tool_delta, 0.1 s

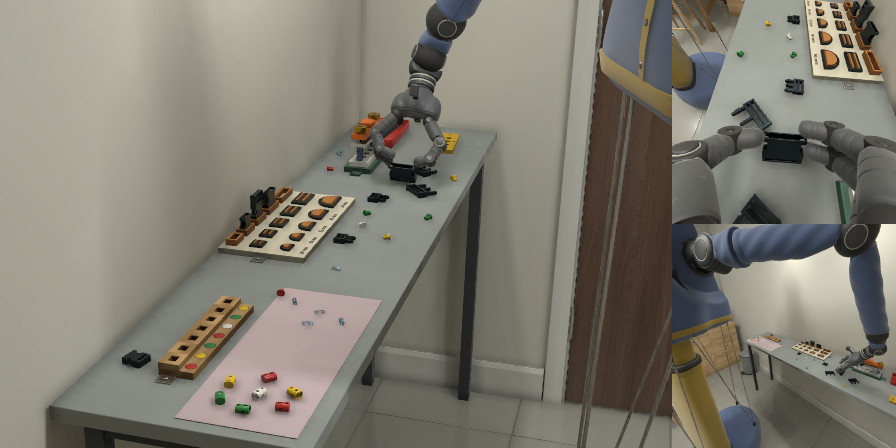R 150 672 2182, -24 76 -60, -95 -5 31, 43, tips 0 -35 160, 15 26 158, -15 36 161. Base. Camera 722, 0 35 94, 100 -1 0

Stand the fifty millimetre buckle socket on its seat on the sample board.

R495501493493521505486t500507497i500501500m500490497 B500500500
